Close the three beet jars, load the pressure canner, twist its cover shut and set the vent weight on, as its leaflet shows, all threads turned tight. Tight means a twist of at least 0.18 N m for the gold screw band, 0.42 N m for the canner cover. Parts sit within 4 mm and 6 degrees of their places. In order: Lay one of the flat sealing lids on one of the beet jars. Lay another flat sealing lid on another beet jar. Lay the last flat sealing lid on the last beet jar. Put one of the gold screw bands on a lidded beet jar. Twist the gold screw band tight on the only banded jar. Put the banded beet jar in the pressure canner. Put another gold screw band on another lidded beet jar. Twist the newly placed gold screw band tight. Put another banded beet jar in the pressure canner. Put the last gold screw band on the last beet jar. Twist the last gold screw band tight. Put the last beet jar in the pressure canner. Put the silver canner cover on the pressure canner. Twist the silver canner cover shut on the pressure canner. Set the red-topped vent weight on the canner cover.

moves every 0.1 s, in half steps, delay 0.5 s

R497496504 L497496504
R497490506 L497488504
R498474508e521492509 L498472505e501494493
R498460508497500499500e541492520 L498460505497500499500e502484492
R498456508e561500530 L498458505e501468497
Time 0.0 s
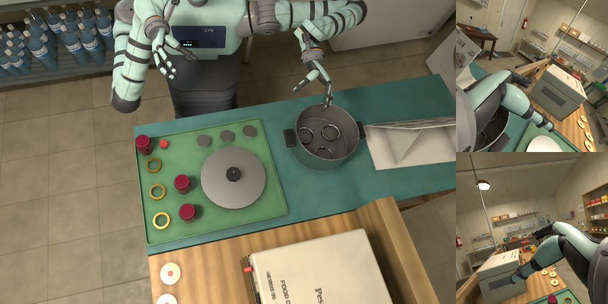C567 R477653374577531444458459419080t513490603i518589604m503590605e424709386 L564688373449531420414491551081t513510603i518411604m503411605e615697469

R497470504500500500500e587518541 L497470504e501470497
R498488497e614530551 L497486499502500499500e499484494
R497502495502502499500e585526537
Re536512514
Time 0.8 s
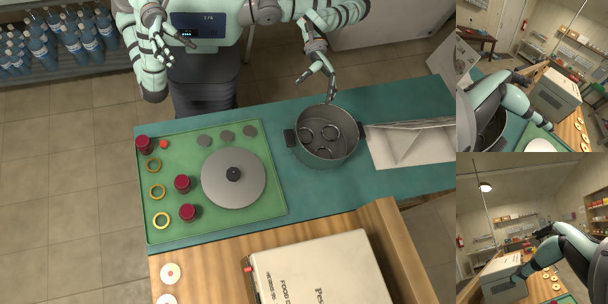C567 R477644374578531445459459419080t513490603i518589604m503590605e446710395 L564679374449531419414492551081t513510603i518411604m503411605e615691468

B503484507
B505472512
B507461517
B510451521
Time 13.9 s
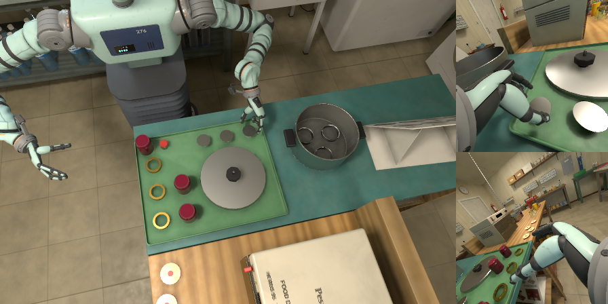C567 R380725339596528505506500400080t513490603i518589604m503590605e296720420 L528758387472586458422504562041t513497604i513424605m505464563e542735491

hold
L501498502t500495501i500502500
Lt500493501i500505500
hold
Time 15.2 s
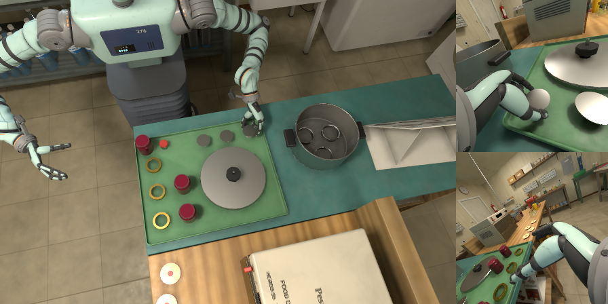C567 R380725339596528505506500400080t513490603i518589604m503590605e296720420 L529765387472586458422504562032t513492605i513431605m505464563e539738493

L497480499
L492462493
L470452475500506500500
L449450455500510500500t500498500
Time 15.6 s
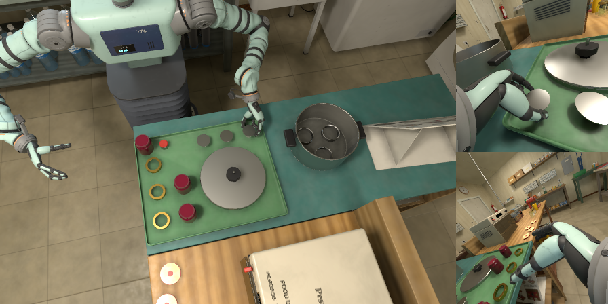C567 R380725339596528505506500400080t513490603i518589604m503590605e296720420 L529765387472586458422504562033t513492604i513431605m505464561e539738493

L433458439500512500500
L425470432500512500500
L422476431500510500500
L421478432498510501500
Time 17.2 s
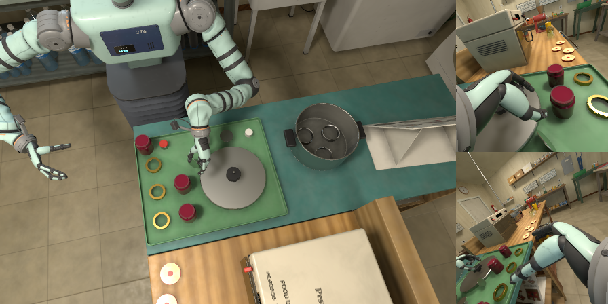C567 R380725339596528505506500400080t513490603i518589604m503590605e296719420 L477744340463587467440504580030t513490604i513433605m505464562e526744423

hold
hold
hold
Lt500505500i500494500
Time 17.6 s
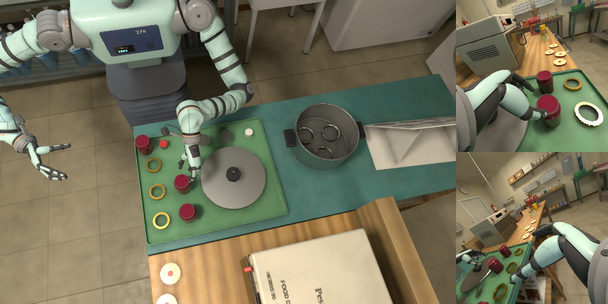C567 R380725339596528505506500400080t513490603i518589604m503590605e296719421 L471743335462587468442505581030t513490604i513432605m505464563e520742416

Lt500507500i500492500
hold
hold
L501496502
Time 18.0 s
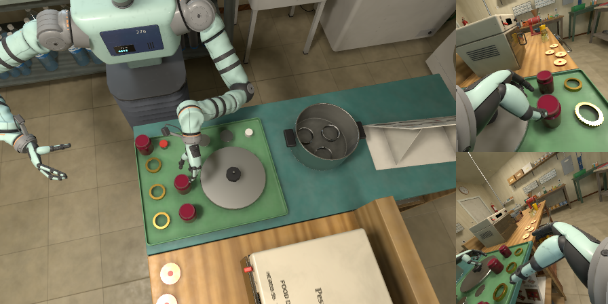C567 R380725339596528505506500400080t513490603i518589604m503590605e296720421 L472743335462587468442505581030t513490604i513432605m505464563e520742417

hold
hold
hold
hold
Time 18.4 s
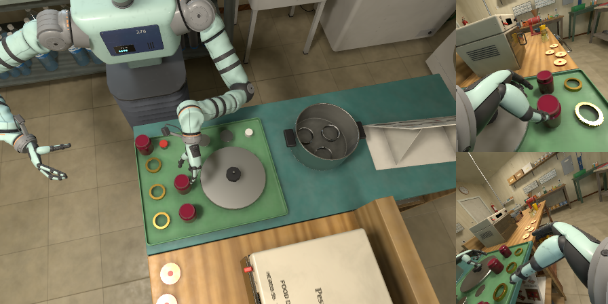C567 R380725339596528505506500400080t513490603i518589604m503590605e296720421 L472743335462587468442505581040t513497604i513424605m505464563e520742417

hold
L504498503
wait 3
L501486506503504496500t500498500i500501500
L502478512505512493500t500490500i500509500m500500499
L504486528510524485500t500498500i500501500m499500500
L508498546515536478500t500492500i500507500m500500499
L507512562517542472500t500503500i500498500m500500501
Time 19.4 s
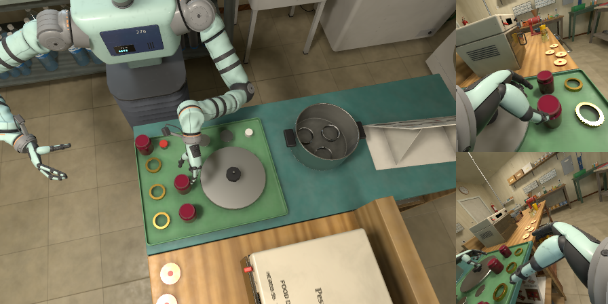C567 R380725339596528505506500400080t513490603i518589604m503590605e296720421 L472743335462587468442505581040t513497604i513424605m505464563e520742417

L508526571515544469500m501500500
L509536569513546465500m500500501
L506542559511546466500i500498500
L501546543508540470500
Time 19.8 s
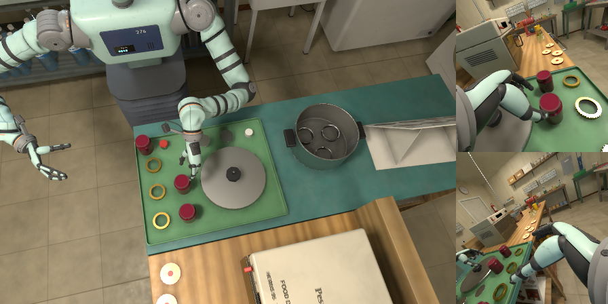C567 R380725339596528505506500400080t513490603i518589604m503590605e296720421 L472741338465590475451505587032t513491605i513429606m505464562e522740416

L502546529504532475500
L503542517502520487500m500500499
L502534508
L502518503500500500500
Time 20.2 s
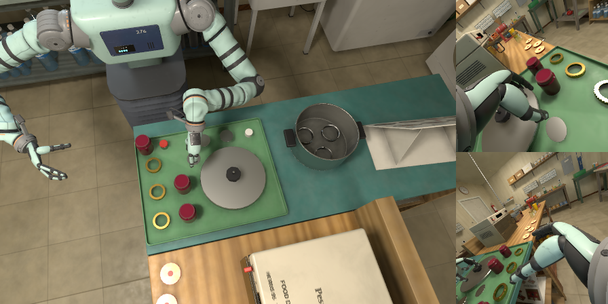C567 R380725339596528505506500400080t513490603i518589604m503590605e296720421 L474747353483598494482503598035t513493605i513428606m506464563e530737421

hold
L499498503
hold
hold
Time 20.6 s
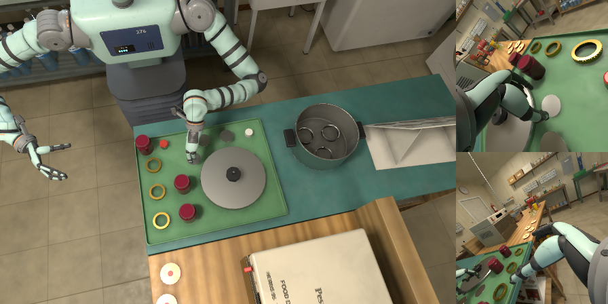C567 R380725339596528505506500400080t513490603i518589604m503590605e296720421 L475757359500600500507500600036t513494605i513427606m505464563e532739426

hold
Lt500501500i500499500
Lt500504500i500495500
Lt500510500i500490500
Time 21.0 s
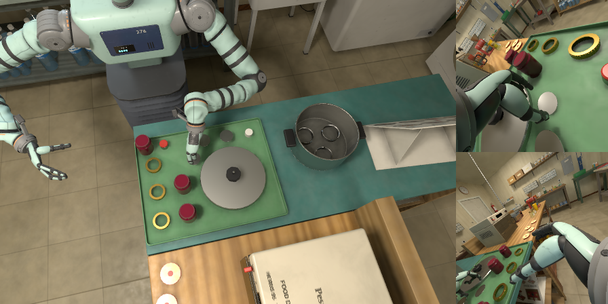C567 R380725339596528505506500400080t513490603i518589604m503590605e296720421 L475760360500600500507500600037t513494605i513427606m505464562e532740427

Lt500514499i500487498
Lt500512499i500489498
hold
Lt500503499
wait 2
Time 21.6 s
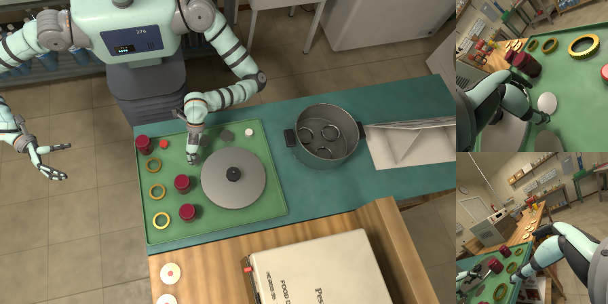C567 R380725339596528505506500400080t513490603i518589604m503590605e296720421 L475760360500600500507500600047t513501605i512419606m505464562e532740427

Lt500492501i500505502
Lt500488497i500510499
Lt500485491i500511496
Lt500494494i500511490
Lt500497494i500504494
Lt500499498i500502497
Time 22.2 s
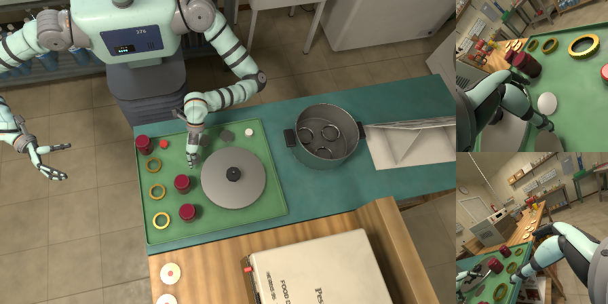C567 R380725339596528505506500400080t513490603i518589604m503590605e296720421 L475760360500600500507500600061t513510603i512411604m505464562e532740427

Lt500493497i501503501
Lt500499498i500501498
Lt500497500i500504500
Lt500494500i500507499m500500498
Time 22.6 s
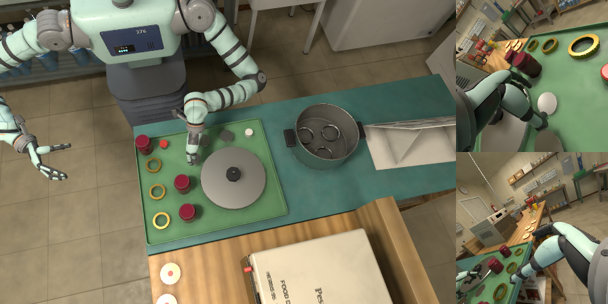C567 R380725339596528505506500400080t513490603i518589604m503590605e296720421 L475760360500600500507500600039t513496598i513424600m505464562e532740427

Lt500502500i500499499m500500501
Lm500500501
hold
hold
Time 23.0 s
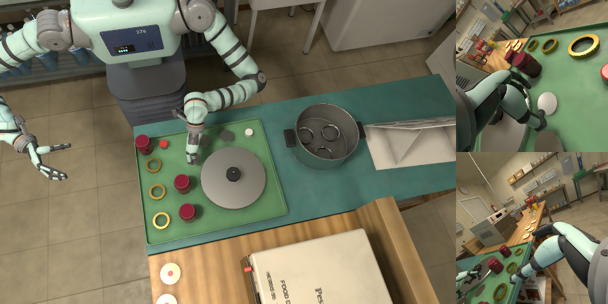C567 R380725339596528505506500400080t513490603i518589604m503590605e296720421 L475760360500600500507500600034t513492595i513428598m505464562e532740427

L501512502
L503528501
L503534501499500498500
L501534502
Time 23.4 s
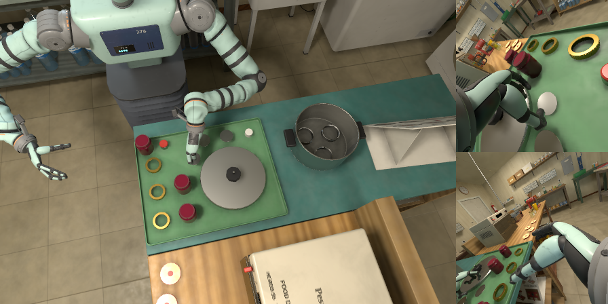C567 R380725339596528505506500400080t513490603i518589604m503590605e296720421 L475760360500600500507500600033t513492595i513429596m505464562e532740427

L501532502
L502526503500500500500
L502514503
hold
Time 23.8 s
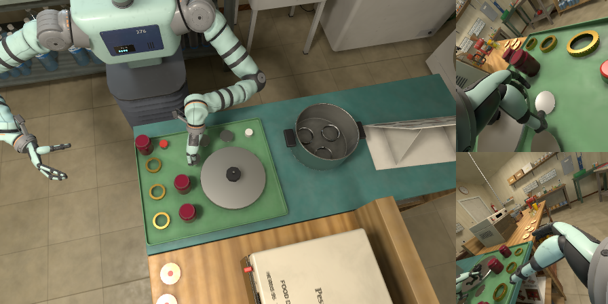C567 R380725339596528505506500400080t513490603i518589604m503590605e296720421 L475763359500600500507500600037t513495595i513427596m505464563e532742429

hold
hold
Lt500495496i500505496
L501502502
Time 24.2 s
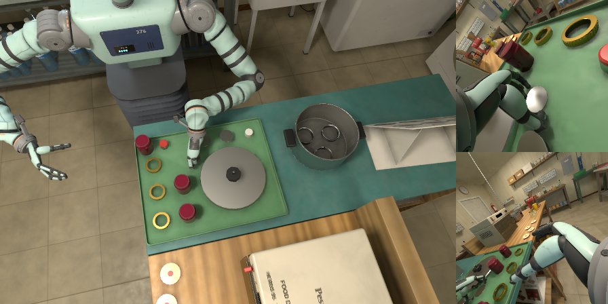C567 R380725339596528505506500400080t513490603i518589604m503590605e296720421 L475771360501600500507500600037t513495595i513427596m505464563e531745432

Li500505497
Lt500495499i500504499
Li501505500
Lt500499500i500501500
Lt500497499i500503499m500500498
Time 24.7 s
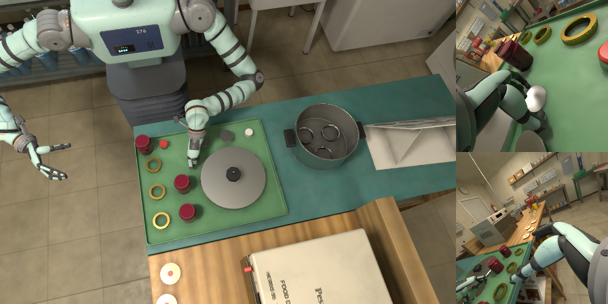C567 R380725339596528505506500400080t513490603i518589604m503590605e296720420 L475771360500600500507500600036t513494594i513428595m505464563e531745432

Lt500496499i500504498m500500497
L501498502t500495499i501505499
Li501506499m500500497
L501500502m500500497
hold
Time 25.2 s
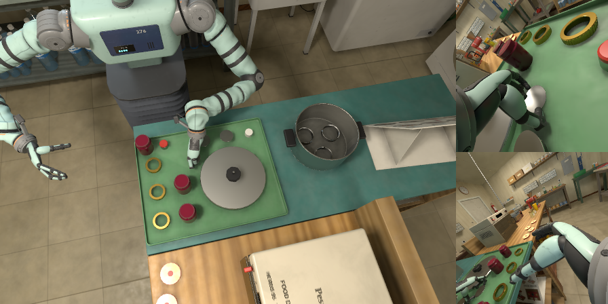C567 R380725339596528505506500400080t513490603i518589604m503590605e296720421 L475772360500600500507500600029t513489591i513433592m505464563e531745432

hold
L501502502m500500497
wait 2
L501500502t500497499i501505499m500499499
L501496502t500498499m500499500
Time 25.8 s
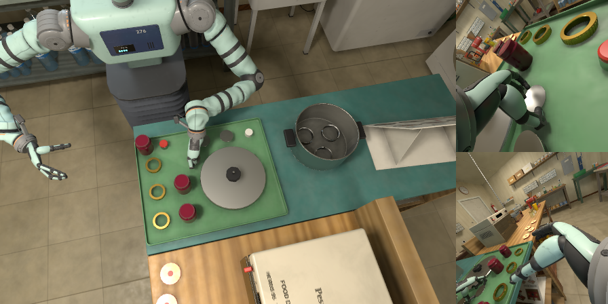C567 R380725339596528505506500400080t513490603i518589604m503590605e296720420 L475772359500600500507500600028t513488591i513432592m505464557e531745432

L501492502m500500501
L501486502i500504499m500500502
L499482503m500500503
L499480503t499499499
L501480502m500500502
L501480502
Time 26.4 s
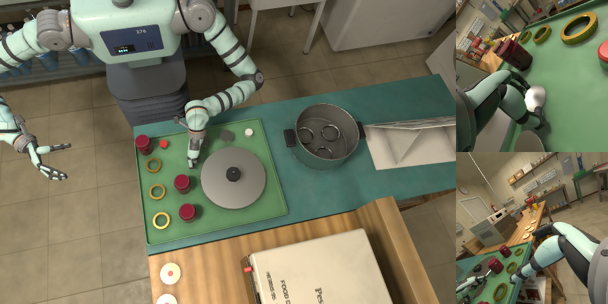C567 R380725339596528505506500400080t513490603i518589604m503590605e296720420 L475772359500600500507500600029t513488591i513432592m505463554e531745432

Lt499499500i501503500m500501501
L502494503
Lm500500501
hold
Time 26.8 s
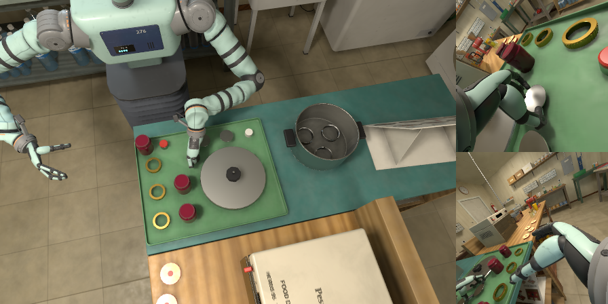C567 R380725339596528505506500400080t513490603i518589604m503590605e296720421 L475769359500600500507500600028t514488591i513432592m505463557e531744431

L501494502i500503499
L501482502
L500466500
L500454500
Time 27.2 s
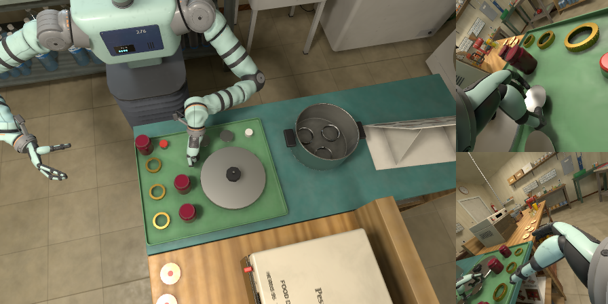C567 R380725339596528505506500400080t513490603i518589604m503590605e296720421 L475766360501600500507500600028t513489591i513432592m505464559e531743430

L499450498
L499450494
L498450488500498500500
L495452482500494500500
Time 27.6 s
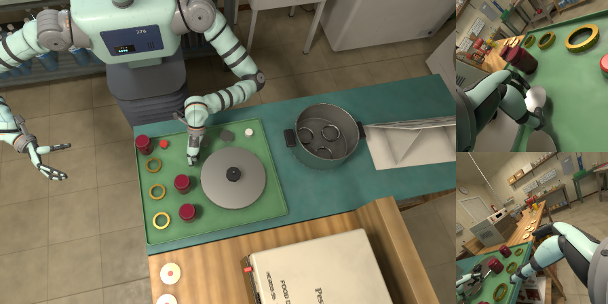C567 R380725339596528505506500400080t513490603i518589604m503590605e296720421 L475765360500600500507500600029t513489591i513432592m505463559e532742429

L493456476500494500500
L491464468500494500500
L488472463500494500500
L489482460500494500500
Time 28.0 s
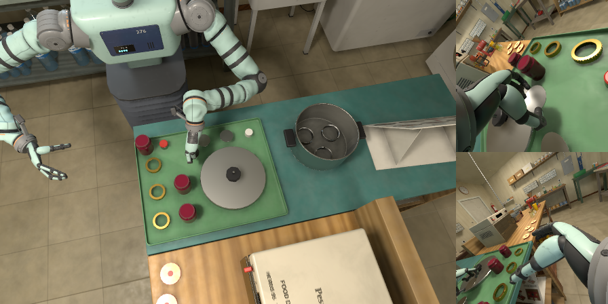C567 R380725339596528505506500400080t513490603i518589604m503590605e296720421 L475755358500600500507500600029t513489591i513432592m505463559e532737424

L487488457498494501500
L486492455498494501500e466500473
L487496457498496501500
L487500457498496501500
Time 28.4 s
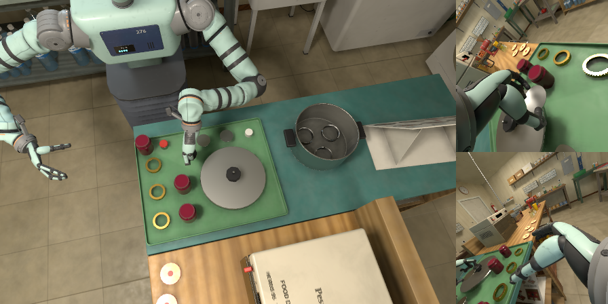C567 R380725339596528505506500400080t513490603i518589604m503590605e296720421 L473746353501600500503500600029t513489591i513432592m505463559e530732416

L488502458498496501500
L491512468498496501500
L495518480
L500512491497498499500
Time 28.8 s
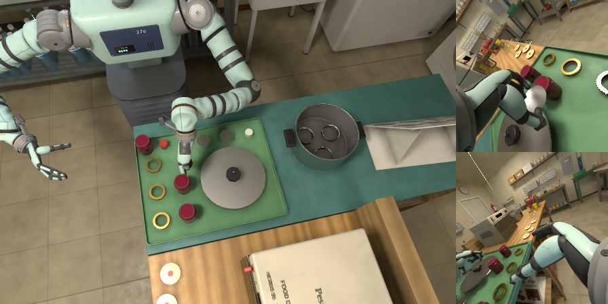C567 R380725339596528505506500400080t513490603i518589604m503590605e296719421 L470743342500600501498499600029t513489591i513432592m505463559e523729408

hold
hold
hold
L504506503501500506500
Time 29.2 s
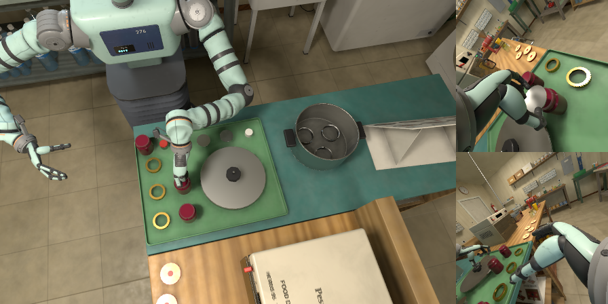C567 R380725339596528505506500400080t513490603i518589604m503590605e296719421 L467745333500600501495499600029t513489591i513432592m505463559e517729404

L505516504502500512500
L504518503501500511500
L502518503501500506500
L500510504
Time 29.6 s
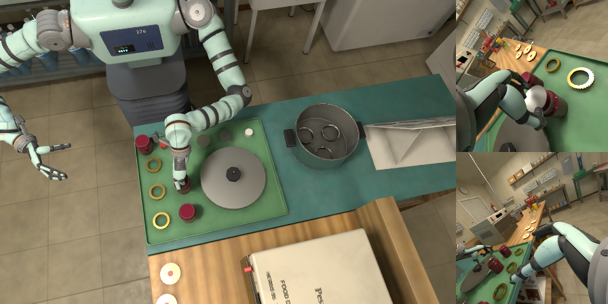C567 R380725339596528505506500400080t513490603i518589604m503590605e296719421 L467747332500600500494500600029t513489591i513432592m505463559e516729404

hold
L501498502
hold
Li500502500
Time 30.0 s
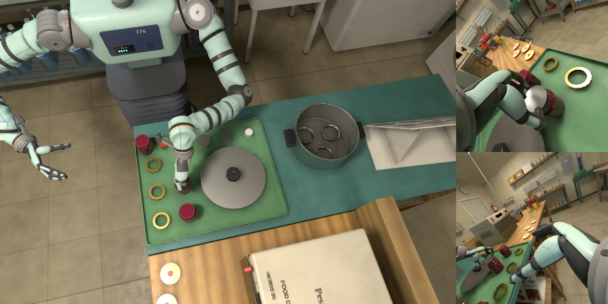C567 R380725339596528505506500400080t513490603i518589604m503590605e296719421 L467750332494600501494498600029t513489591i513432592m505463559e517731406

Lt500499500i500501500
Lt500501500i500499500
Lt499502500i500498500
Lt500503500
Lt500506505i500493506m500500501
Lt500506506i500495506m500500502
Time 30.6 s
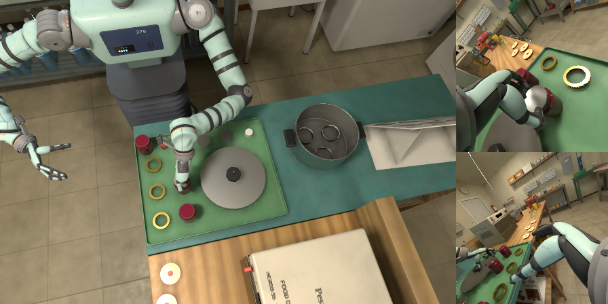C567 R380725339596528505506500400080t513490603i518589604m503590605e296719421 L467752332493600502494498600029t513489591i513432592m505463559e517732406

Li500495505
Lm500500502
hold
L502494503
